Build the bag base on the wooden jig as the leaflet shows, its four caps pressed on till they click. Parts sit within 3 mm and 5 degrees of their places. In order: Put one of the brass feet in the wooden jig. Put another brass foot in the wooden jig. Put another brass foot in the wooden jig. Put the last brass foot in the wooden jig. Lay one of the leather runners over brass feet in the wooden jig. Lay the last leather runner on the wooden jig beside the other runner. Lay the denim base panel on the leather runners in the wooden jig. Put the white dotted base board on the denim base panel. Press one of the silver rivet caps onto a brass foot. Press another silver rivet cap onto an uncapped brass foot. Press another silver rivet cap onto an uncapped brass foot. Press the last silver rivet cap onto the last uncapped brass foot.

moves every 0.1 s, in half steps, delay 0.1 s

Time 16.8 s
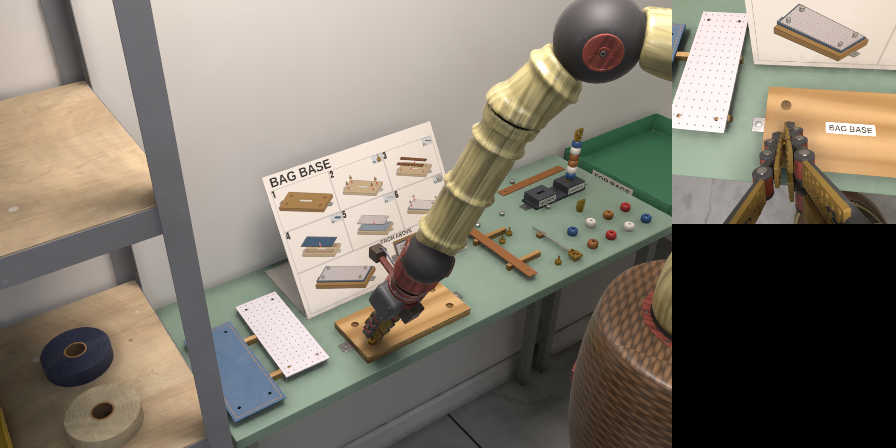C534 R509729500469587538578501562002e580577463

R510502497
R508504495
R509504493
R509504493
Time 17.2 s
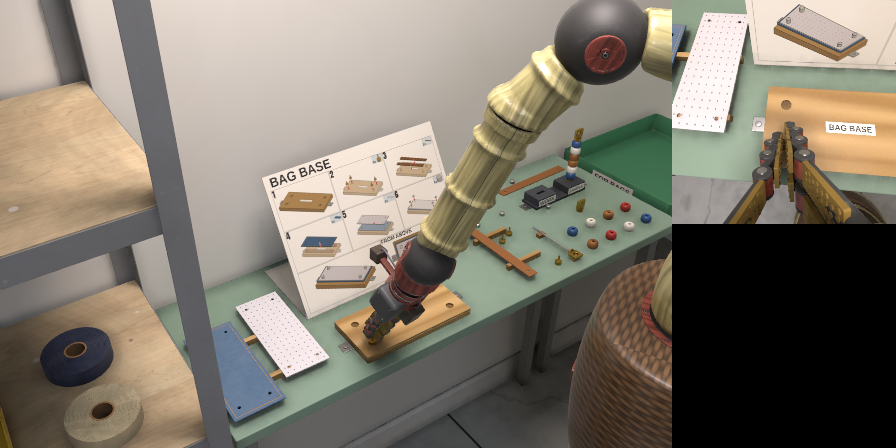C534 R509729499469587538578501562002e581577462

R509504493
R505504498
R504506500
hold
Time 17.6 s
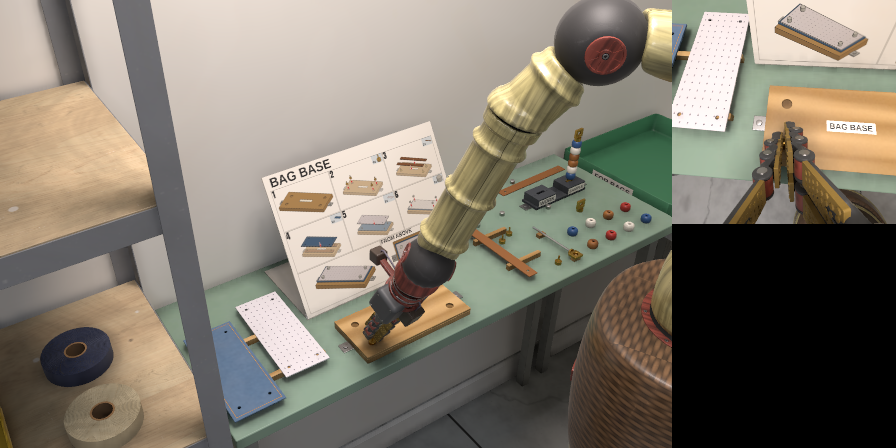C534 R509729499469587538578500562002e580577462

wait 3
R506506500
R506504500
hold
R505504498
R504504495
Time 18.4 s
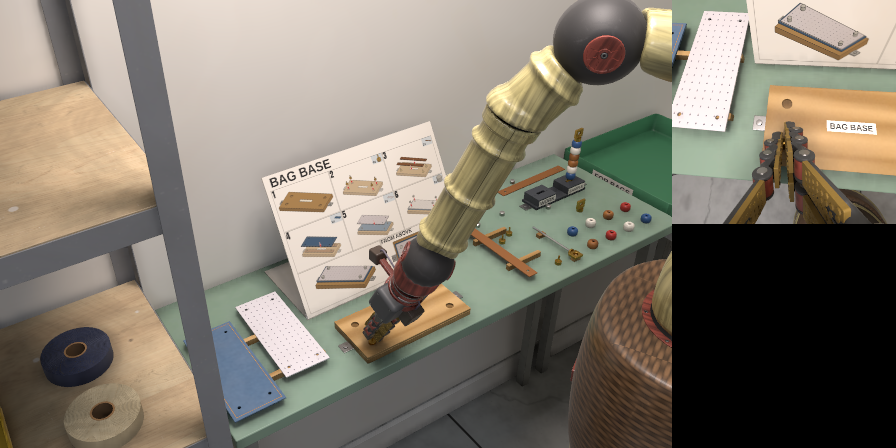C534 R509729499469587538578500562002e580577462

hold
R502504494
R500504496
R500504496
